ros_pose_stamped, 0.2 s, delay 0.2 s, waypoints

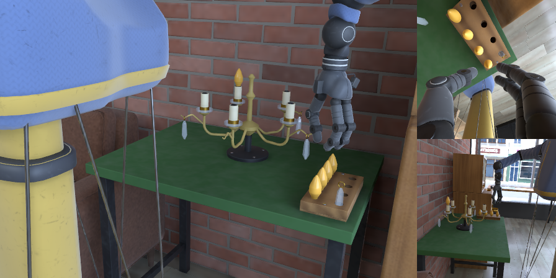R 473 -439 191, -1 1 -100, -55 -84 0, 38, tips 0 -31 177, 15 29 178, -15 29 178. Base. Camera -544 -728 520, 80 51 -32, 54 -84 2
pose: {position: {x: 0.4728, y: -0.4389, z: 0.1911}, orientation: {x: -0.959, y: 0.285, z: 0.004, w: 0.003}}
gripper: {position: 0.0376}
thumb: {thumb_x: 0.0000, thumb_y: -0.0308, thumb_z: 0.1765}
index: {index_x: 0.0152, index_y: 0.0295, index_z: 0.1782}
middle: {middle_x: -0.0152, middle_y: 0.0291, middle_z: 0.1780}
base: {forward: 0.0000, left: 0.0000, turn_left: 0.000}

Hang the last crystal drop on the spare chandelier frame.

pose: {position: {x: 0.4582, y: -0.4932, z: 0.1406}, orientation: {x: -0.968, y: 0.249, z: 0.001, w: 0.000}}
thumb: {thumb_x: 0.0000, thumb_y: -0.0304, thumb_z: 0.1763}
index: {index_x: 0.0152, index_y: 0.0300, index_z: 0.1777}
middle: {middle_x: -0.0152, middle_y: 0.0286, middle_z: 0.1776}
base: {forward: -0.0005, left: 0.0004, turn_left: 0.000}
